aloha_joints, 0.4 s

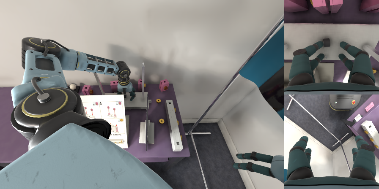R joints 60 55 -59 129 -100 105 158, 368 -182 986, 0 0 -100, 0 100 0, 112, tips 19 -66 131, 19 66 131, -19 66 131, -19 -66 131. L joints 79 83 -113 101 -99 57 -24, 373 443 799, 0 0 -100, 72 -70 0, 39, tips 19 27 131, 19 -28 131, -19 -28 131, -19 28 131. Torso joints 722. Base. Head 44 52. Camera 107 53 1415, 44 43 -79, 69 -72 0
[1.380, 1.455, -1.972, 1.763, -1.720, 0.996, -0.417, 0.35, 0.019, 0.027, 0.131, 0.019, -0.028, 0.131, -0.019, -0.028, 0.131, -0.019, 0.028, 0.131, 1.049, 0.962, -1.033, 2.254, -1.740, 1.826, 2.762, 1.00, 0.019, -0.066, 0.131, 0.019, 0.066, 0.131, -0.019, 0.066, 0.131, -0.019, -0.066, 0.131, 0.722, 0.000, 0.000, 0.000, 0.765, 0.906]

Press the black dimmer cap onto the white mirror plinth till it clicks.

[1.385, 1.431, -1.963, 1.761, -1.718, 1.011, -0.395, 0.36, 0.019, 0.028, 0.132, 0.019, -0.028, 0.131, -0.019, -0.027, 0.131, -0.019, 0.027, 0.131, 1.049, 0.962, -1.033, 2.254, -1.740, 1.826, 2.762, 1.00, 0.019, -0.066, 0.131, 0.019, 0.066, 0.131, -0.019, 0.066, 0.131, -0.019, -0.066, 0.131, 0.722, 0.000, 0.000, 0.000, 0.762, 0.906]
